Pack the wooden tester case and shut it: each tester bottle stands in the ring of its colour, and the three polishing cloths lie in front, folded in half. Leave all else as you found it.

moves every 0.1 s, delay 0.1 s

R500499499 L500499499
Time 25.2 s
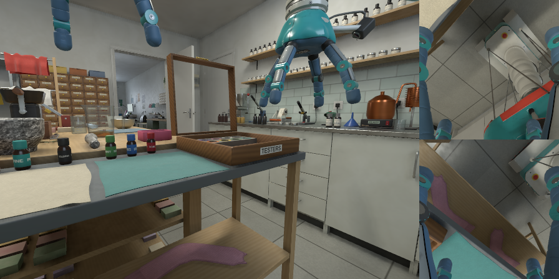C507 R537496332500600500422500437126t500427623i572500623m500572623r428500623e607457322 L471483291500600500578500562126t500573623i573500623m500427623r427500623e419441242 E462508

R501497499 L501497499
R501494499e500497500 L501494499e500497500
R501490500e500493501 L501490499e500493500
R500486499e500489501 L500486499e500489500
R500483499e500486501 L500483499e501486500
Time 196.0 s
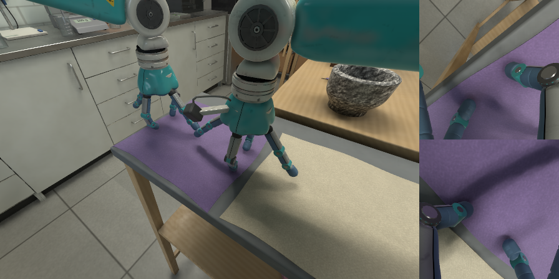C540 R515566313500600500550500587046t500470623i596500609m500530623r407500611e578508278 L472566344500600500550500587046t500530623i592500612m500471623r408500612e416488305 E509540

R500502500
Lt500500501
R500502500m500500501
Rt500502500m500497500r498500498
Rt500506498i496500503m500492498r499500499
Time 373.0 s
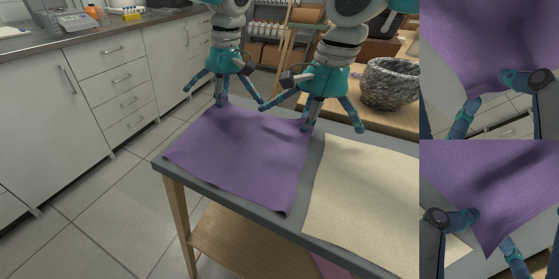C541 R551561331500600500538500592028t500479623i594500611m500521623r404500608e596490276 L507561354500600500471500404028t500521623i594500610m500479623r404500608e459489303 E511541

R499477499 L499477499
R498472497e505483502 L498471497
R494471488500499499500 L493471489500501500500
R490475478 L486475479500502500500
R486482471500499500500 L482482473500503500500
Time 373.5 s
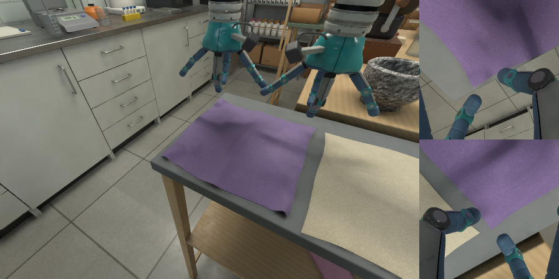C541 R548548326500600500538500593028t500479623i594500611m500521623r404500608e600482276 L504548350500600500470500405028t500521623i594500610m500479623r404500608e446480309 E511541

R485488468 L481488469500503500500
R485491468500499500500 L482492469500503500500
R486492471499498500500 L483492472
R489494478 L487494479499502500500
R493495485 L492496486
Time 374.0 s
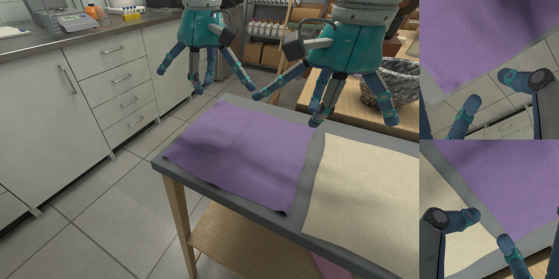C541 R542544312500600500535500594028t500479623i594500611m500521623r404500608e603481275 L496544337500600501466501406028t500521623i594500610m500479623r404500608e430476311 E511541

L497497492
L499498497
R500499499
hold
hold
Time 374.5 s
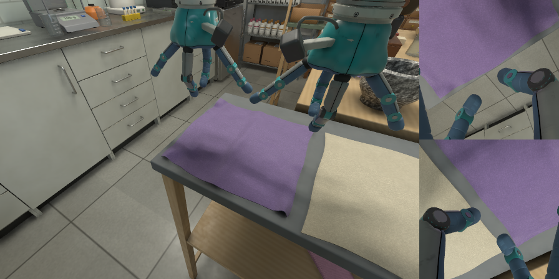C541 R540543310500600500535500594028t500479623i594500611m500521623r404500608e603481275 L494543334500600500465500406028t500521623i594500610m500479623r404500608e427476311 E511541

hold
hold
hold
hold
R499504500 L500504499500501500500
R499511500501501500500 L499511499
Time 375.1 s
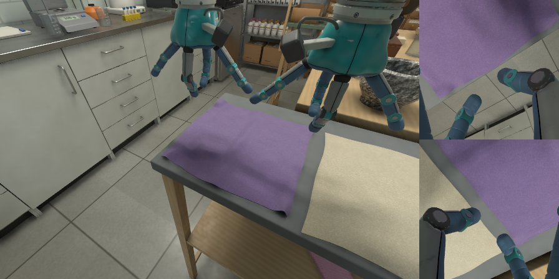C541 R540543310500600500535500594028t500479623i594500611m500521623r404500608e603481275 L495543334500600500465500406028t500521623i594500610m500479623r404500608e427476311 E511541

R499521500 L498521499500501500500
R499528500500502500500e495514500 L498527500501502499500
R498531500e494515500 L497531499
R498530500500501500500 L497530499500501500500
R499523500 L499523499
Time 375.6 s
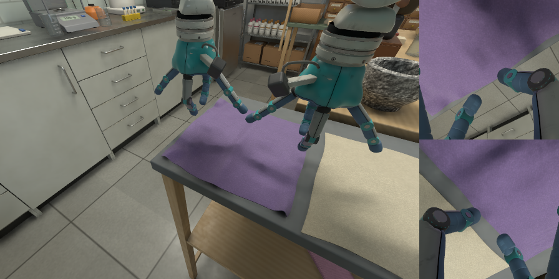C541 R540556310500600500538500593028t500479623i594500611m500521623r404500608e601487275 L494556334500600500463500407028t500521623i594500610m500479623r404500608e427483310 E511541

R500515499 L499515499
R500509499 L500510499
R499507499 L500507499
R500506499 L500505499
R500504500 L499504499
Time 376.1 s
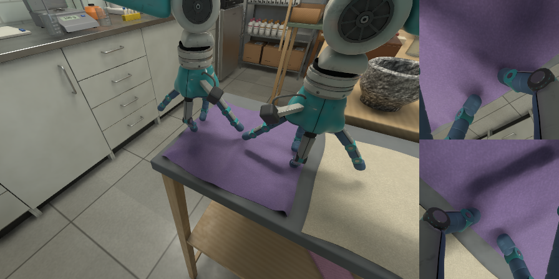C541 R540565310500600500538500593028t500479623i594500611m500521623r404500608e599492274 L493565334500600500462500407028t500521623i594500610m500479623r404500608e429488309 E511541

R500501500
R500501499 L499501499
hold
Rm500501501 Lt500501500
hold
Rm500502501
Rt500503501i502500498m500497501 Lt500497500i502500498m500503500
Rt500504500m500496500 Lt500496500m500504500
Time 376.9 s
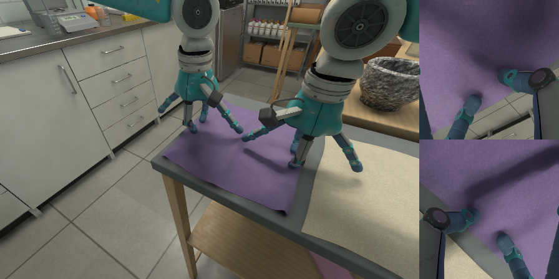C541 R540566311500600500538500593027t500480623i594500611m500520623r404500608e599493274 L493566334500600500462500407028t500520623i594500610m500480623r404500608e429488309 E511541

Rt500505500m500496500
Rt500505500m500495500 Lt500496500m500504500
Rt500505500m500496500 Lt500496501m500504501
Rt500504500m500496500
Rt500504500m500496500 Lt500496500m500504500
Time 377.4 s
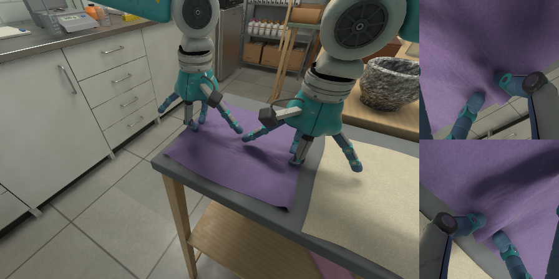C541 R540566311500600500538500593013t500487623i593500611m500514623r404500608e599493274 L493566334500600500462500407016t500514623i594500610m500485623r404500608e429488310 E511541

Rt500504500m500496500 Lt500495500m500505500
Rt500504501m500496501 Lt500495500m500505500
Rt500504501m500496501 Lt500496500m500504500
Rt500504500m500496500 L500501499t500496500m500504500
Rt500505500m500495500 Lt500496500m500504500
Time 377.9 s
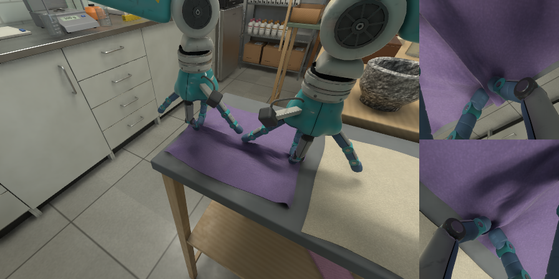C541 R540566311500600500538500593002t500493624i593500611m500508623r404500608e599493274 L493566334500600500462500407003t500507623i594500610m500491623r404500608e429488310 E511541

R501502499t500502500m500494501 Lt500496500m500504500
Rt500506497m500491496 Lt500501500m500505500
Rt500518489i501500499m500477484r502500502 Lt500494497i502500498m500508496
Rt500528480i498500502m500466470r504500504 Lt500484490i499500500m500521485r503500503
Rt500529478i495500504m500464467r505500504 Lt500475482i497500502m500531473r505500504
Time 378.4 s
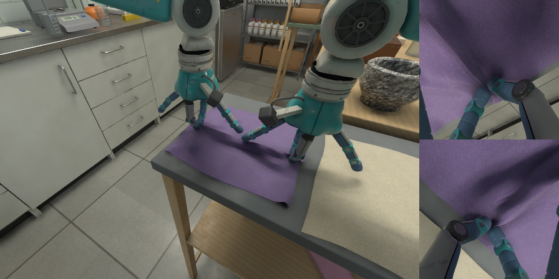C541 R540565311500600501538499593000t500494624i593500612m500507624r405500609e599493274 L493566334500600500462500407000t500507624i594500611m500494624r404500608e429488309 E511541

Ri495500504r505500504 Lt500474480i495500504m500533470r505500504
Ri495500504r505500504 Li496500503r505500504
Ri496500503r505500504 Li497500502r505500504
Rr506500504 Lr505500504
Ri498500501r506500504 Lr506500504
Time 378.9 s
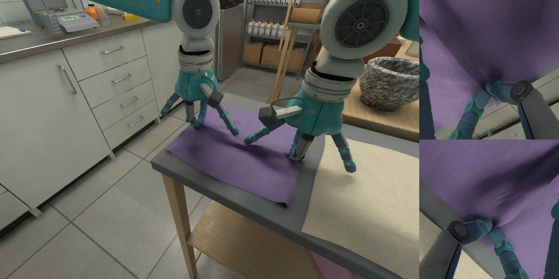C541 R540565311500600501538499593000t500495624i587500617m500507624r412500615e599493274 L493566334500600500462500407000t500504623i585500618m500494623r411500614e429488310 E511541

Rr505500503 Li501500499r506500504
Rr506500503 Lr506500503
Ri497500502 Lr506500503
Ri496500502r504500502 Li503500498r505500503
Rr505500502 L499500499r506500503
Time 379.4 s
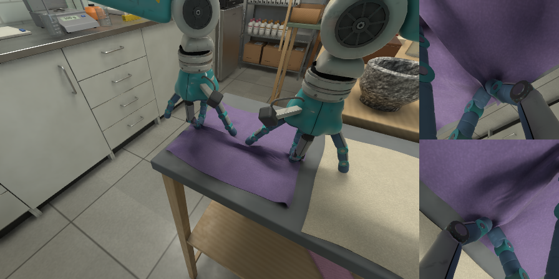C541 R540565311500600501538499593000t500495624i583500619m500507624r420500620e599493274 L493566334500600500462500407000t500504622i581500620m500494623r420500620e429488310 E511541

R501498498 L499496499
R501492498i497500502 L499490500r503500501
R500482499i496500502 L500481500
R500474499 L500474499
R500470499i499500500 L500469499
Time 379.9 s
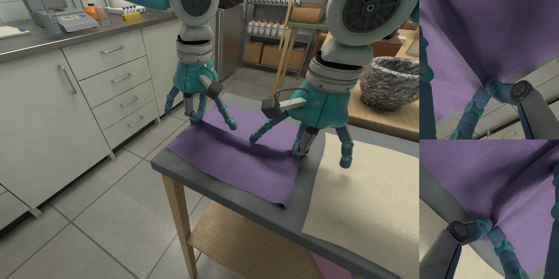C541 R540561310500600500538500593000t500495624i578500621m500507624r424500621e600491274 L493561334500600500462500407000t500504622i582500620m500494623r425500622e428486310 E511541

R500469500i499500500 L500467499
R500468499i499500500 L500466499
R499467498i498500501e503480502 L500467498
R499468496e502481502 L499467497
R498468494e503482501 L499468494
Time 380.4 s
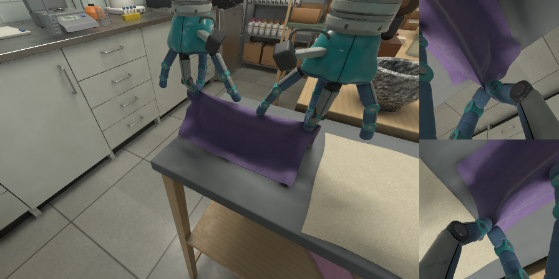C541 R540544310500600500538500593000t500495624i576500622m500507624r424500621e602482275 L493544334500600500462500407000t500504622i582500619m500494623r424500622e425477311 E511541

R498469492 L497469492t500477482
R497469491 L497468490
R497470488 L496468488
R496471487 L496470487
R496473487 L496472488
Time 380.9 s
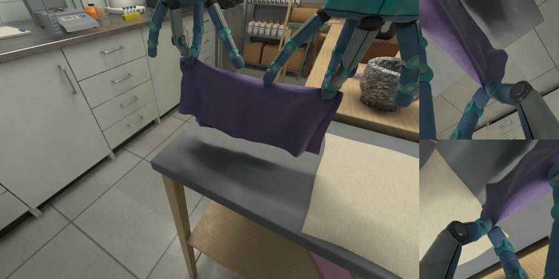C541 R538528305500600500538500593000t500495624i575500622m500507624r424500621e604473275 L492527329500600500462500407000t500503622i582500619m500494623r424500622e422467311 E511541

R496475489 L496475489
R497481491 L497481491
R499487494 L498487493
R500493496 L499493496
hold
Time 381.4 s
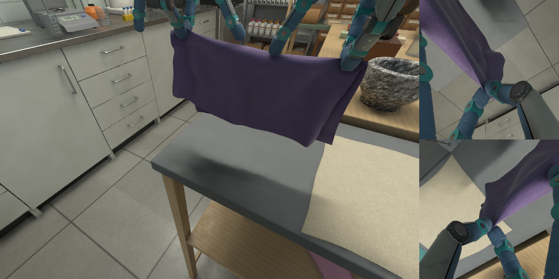C541 R537518301500600500538500593000t500495624i575500622m500507624r424500621e604467275 L490517325500600500462500408000t500503622i582500619m500494623r424500622e419461310 E511541

hold
hold
hold
hold
hold
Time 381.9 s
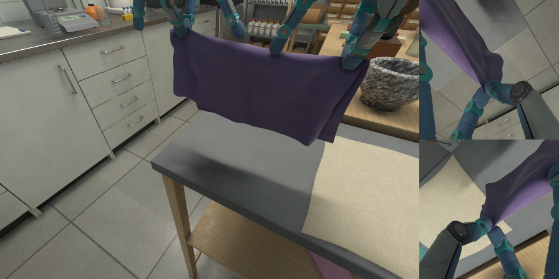C541 R537518301500600500538500593000t500495624i575500622m500507624r424500621e605467275 L490517325500600500462500407000t500503622i583500619m500494623r424500622e419461310 E511541

hold
hold
hold
hold
hold
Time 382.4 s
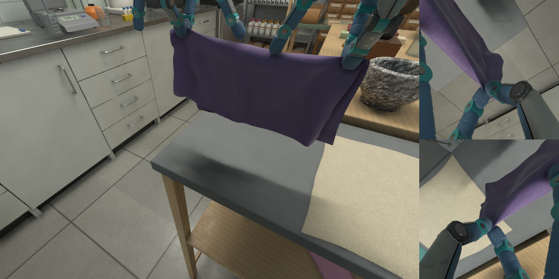C541 R537518301500600500538500593000t500495624i575500622m500507624r424500621e605467275 L490517325500600500462500407000t500503622i583500619m500494623r424500622e419461310 E511541

hold
hold
hold
hold
hold
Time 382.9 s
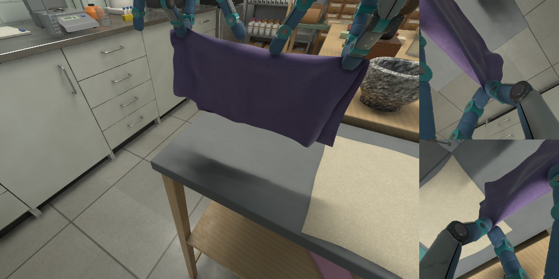C541 R537518301500600500538500593000t500495624i575500622m500507624r424500621e605467275 L490517325500600500462500407000t500503622i583500619m500494623r424500622e419461310 E511541

hold
hold
hold
hold
hold
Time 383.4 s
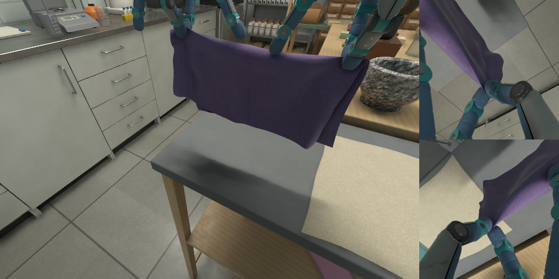C541 R537518301500600500538500593000t500495624i575500622m500507624r424500621e605467275 L490517325500600500462500407000t500503622i583500619m500494623r424500622e419461310 E511541

hold
hold
hold
hold
hold
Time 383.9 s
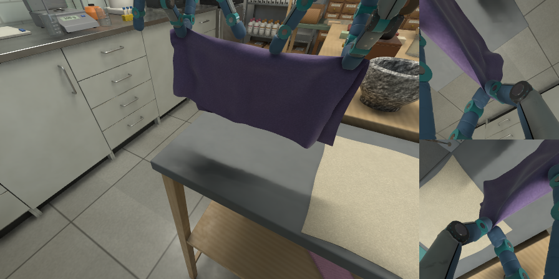C541 R537518301500600500538500593000t500495624i575500622m500507624r424500621e605467275 L490517325500600500462500407000t500503622i583500619m500494623r424500622e419461310 E511541

hold
hold
hold
hold
hold
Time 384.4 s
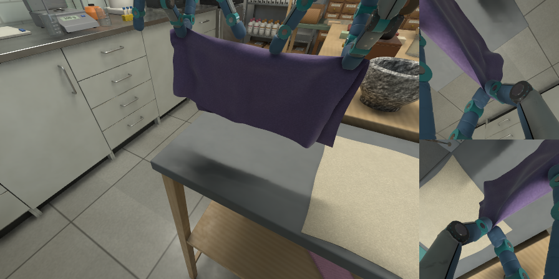C541 R537518301500600500538500593000t500495624i575500622m500507624r424500621e605467275 L490517325500600500462500407000t500503622i583500619m500494623r424500622e419461310 E511541

hold
B495500505
B483500517
B469499532
R497497494 L497496494 B456500542
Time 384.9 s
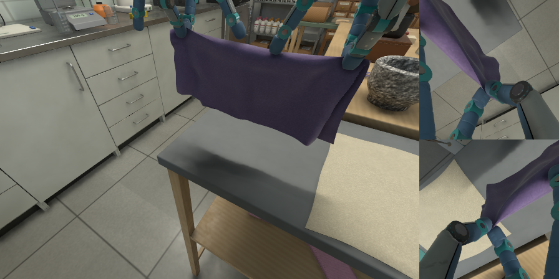C542 R537518301500600500538500593000t500495624i575500622m500507624r424500621e605466274 L490518324500600499462499407000t500503622i583500619m500494623r424500622e420461312 E511541

R498497496 B449501550
R500499500 B447502559
L499500501 B451503560
B460504556
B473505548
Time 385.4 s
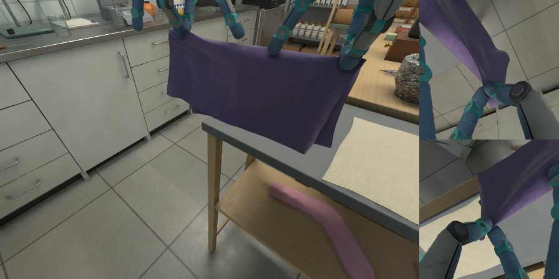C541 R536518301500600500538500593000t500495624i575500622m500507624r424500621e606467276 L490517325500600500462500407000t500503622i583500619m500493623r424500622e420461314 E512541

B488506536
L501500503 B497506524
R500500502 L501500503500500500500 B499506512
R502498498 B498506506
L501497495 B498506506
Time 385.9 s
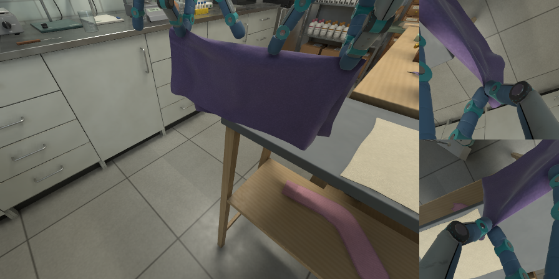C541 R536518301500600500538500593000t500495624i575500622m500507624r424500621e604467274 L490517325500600500462500408000t500503622i583500619m500493623r424500622e418461310 E511541

R499498497 B498506508
B497506509
L500499500 B496507510
B495507512
B494507514
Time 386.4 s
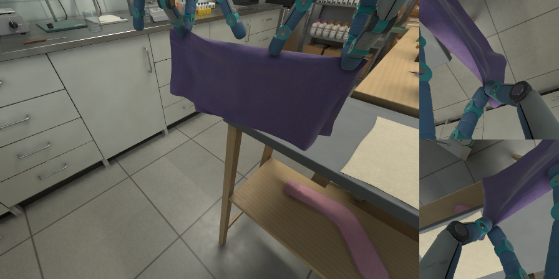C541 R536518301500600500538500593000t500495624i575500622m500507624r424500621e604467275 L490517324500600500462500408000t500503622i583500619m500493623r424500622e418461310 E511541

B493507516
B493507518
B493507520
L499498499 B492507520
B491508521
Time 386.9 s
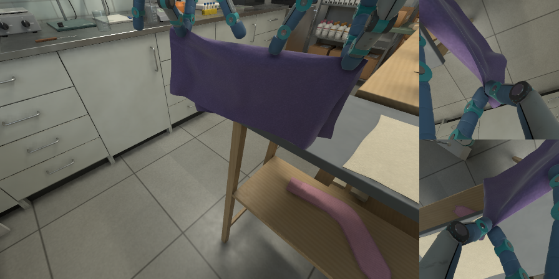C541 R537518301500600500538500593000t500495624i575500622m500507624r424500621e605467275 L490517324500600500462500408000t500503622i583500619m500493623r424500622e419461311 E511541

B491508523
B491508525
L499499499 B490508525
B490509526
B490509527
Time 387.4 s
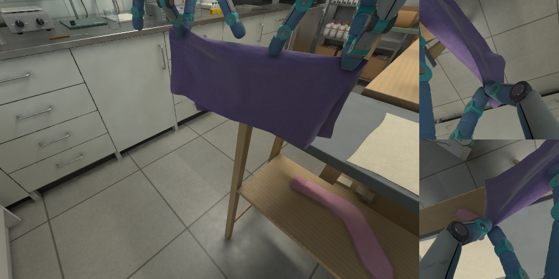C541 R536518301500600500538500593000t500495624i575500622m500507624r424500621e605467275 L490517324500600500462500408000t500503622i583500619m500493623r424500622e419461311 E511541

B490509527
B491509527
B491510527
B491510524
R500498499 B491511525
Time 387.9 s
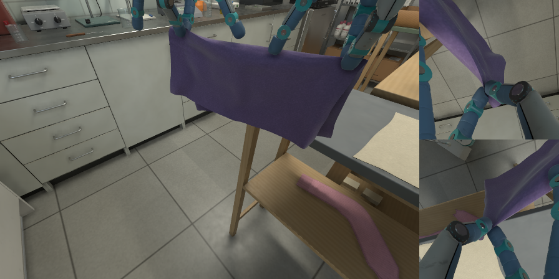C541 R536518301500600500538500593000t500495624i575500622m500507624r424500621e605467275 L490517324500600500462500408000t500503622i583500619m500493623r424500622e418461311 E511541

B492511524
B492511524
B493512522
B493512521
B494513519
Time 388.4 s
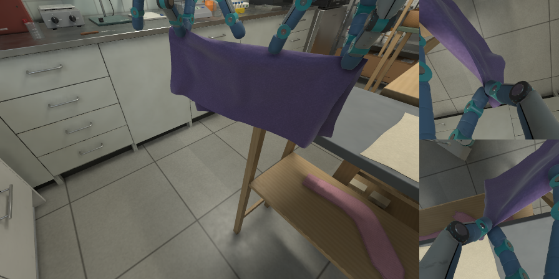C541 R536518301500600500538500593000t500495624i575500622m500507624r424500621e605467275 L490517324500600500462500408000t500503622i583500619m500493623r424500622e418461311 E511541

B495513518
R500499499 L500499500 B496513516
B496514513
B497514511
hold
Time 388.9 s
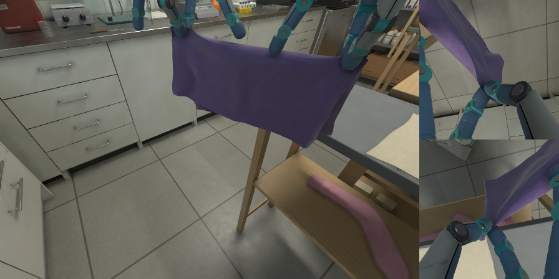C541 R537518301500600500538500593000t500495624i575500622m500507624r424500621e605467275 L490517324500600500462500408000t500503622i583500619m500494623r424500622e418461310 E511541

hold
hold
hold
hold
hold
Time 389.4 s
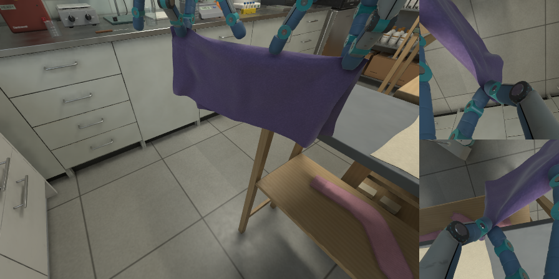C541 R537518301500600500538500593000t500495624i575500622m500507624r424500621e604467275 L490517325500600500462500408000t500503622i583500619m500494623r424500622e418461310 E511541

hold
B500500500
hold
hold
hold
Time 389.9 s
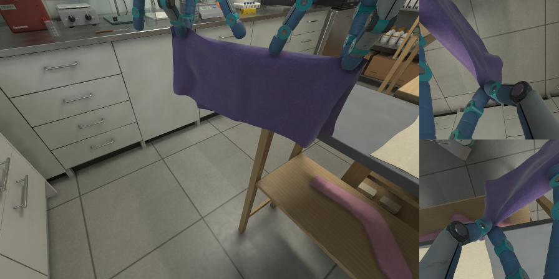C541 R537518301500600500538500593000t500495624i575500622m500507624r424500621e604467275 L490517325500600500462500408000t500503622i583500619m500494623r424500622e418461310 E511541

hold
hold
hold
hold
hold
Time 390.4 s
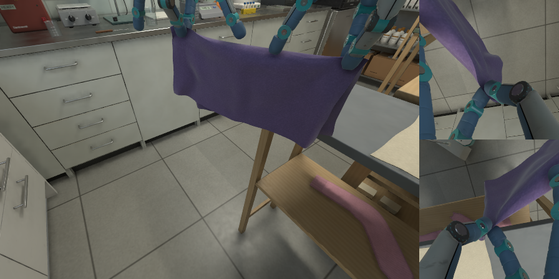C541 R537518301500600500538500593000t500495624i575500622m500507624r424500621e604467275 L490517325500600500462500408000t500503622i583500619m500494623r424500622e418461310 E511541

hold
hold
hold
hold
hold
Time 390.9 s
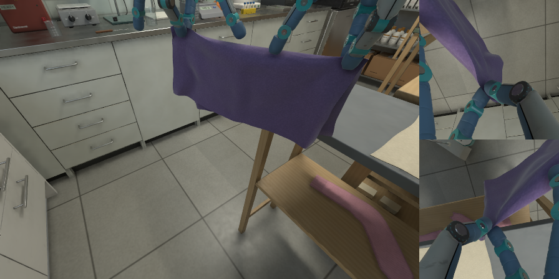C541 R537518301500600500538500593000t500495624i575500622m500507624r424500621e604467275 L490517325500600500462500408000t500503622i583500619m500494623r424500622e418461310 E511541

hold
hold
hold
E492500
E468500
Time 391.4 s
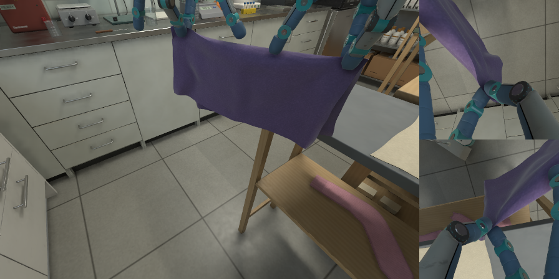C541 R536518301500600500537500593000t500495624i575500622m500507624r424500621e604467275 L490517325500600500462500407000t500503622i583500619m500494623r424500622e418461310 E511541

E436500
E405500
E387500
E386500
E403500
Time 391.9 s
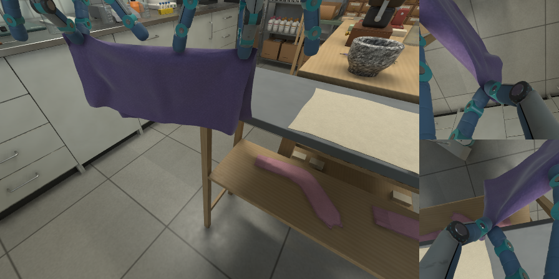C541 R504518310500600500498500600000t500495624i575500622m500507624r424500621e577467313 L452517313500600500502500400000t500503622i583500619m500494623r424500622e392461271 E488541

E436500
hold
hold
hold
hold
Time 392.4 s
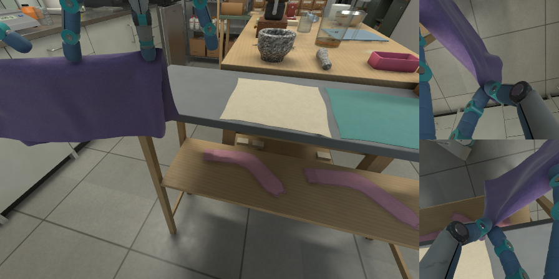C541 R481518308500600500470500595000t500495624i575500622m500507624r424500621e550467331 L431517296500600500530500405000t500503622i583500619m500494623r424500622e385461239 E472541

hold
hold
hold
B502500494
B505500481
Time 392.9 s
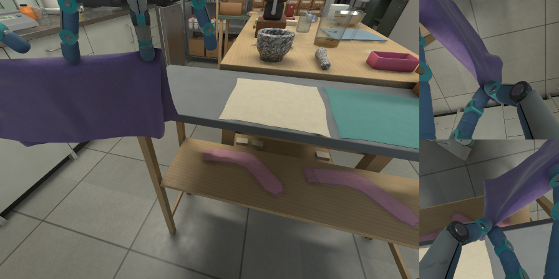C541 R481518308500600500469500595000t500495624i575500622m500507624r424500621e550467331 L430517296500600500530500405000t500503622i583500619m500494623r424500622e385461239 E471541

B509500463
R502499500 L502499500 B513498448
B516497438
L500499502 B518495432
R500499501 B519493432
